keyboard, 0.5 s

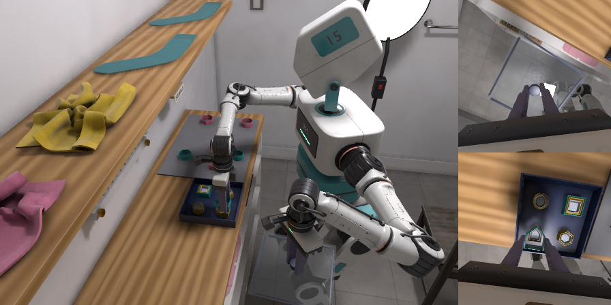R -44 919 917, 0 100 0, 19 0 98, 50. L 152 817 576, 1 100 0, -41 0 91, 29. Base. Camera 985, -2 60 80, 100 3 0

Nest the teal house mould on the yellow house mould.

R> a1 f35 x4 L> x10
